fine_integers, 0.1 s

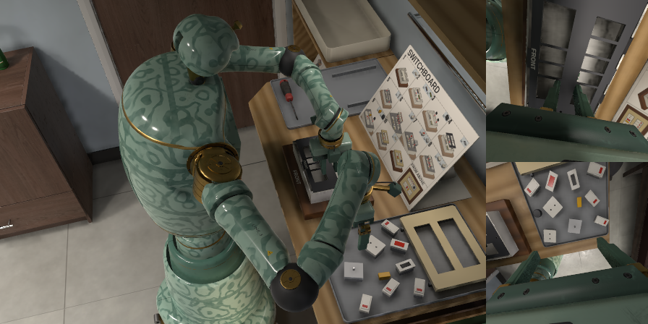R 384 -337 197, 0 0 -100, 0 -100 0, 110. L 418 -58 87, 0 2 -100, 100 -4 0, 26. Base. Camera 85 -1005 1242, 6 67 -74, 97 -21 -11
38383,-33731,19664,31413,-31,-34,11000,41837,-5774,8736,-22481,-21662,-221,2612,0,0,0

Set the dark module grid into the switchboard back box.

38370,-33724,19670,31411,-30,-32,11000,41801,-5710,8528,-22560,-21733,30,0,20,-23,2
